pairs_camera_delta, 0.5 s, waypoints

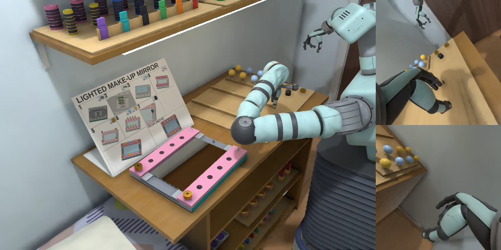R 632 -388 1624, 4 83 56, -73 -35 59, 34, tips 15 6 105, 18 73 105, 4 32 88. L 363 -93 1330, 5 83 55, -24 55 -80, 38, tips 13 -14 104, 17 -64 105, 3 -65 105. Base. Camera 754, -5 -83 -56

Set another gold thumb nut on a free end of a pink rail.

R: position x=+0 y=+0 z=+0 thumb thumb_x=+0 thumb_y=+0 thumb_z=+0 index index_x=+0 index_y=-1 index_z=+0 middle middle_x=+0 middle_y=+0 middle_z=+0 | L: position x=+124 y=-76 z=+108 rotation rx=+0.0 ry=-5.3 rz=-3.7 grip=+1 thumb thumb_x=+0 thumb_y=+0 thumb_z=+0 index index_x=+0 index_y=+0 index_z=+0 middle middle_x=+0 middle_y=+0 middle_z=+0 | base forward=+0 left=+0 turn_left=+0.0
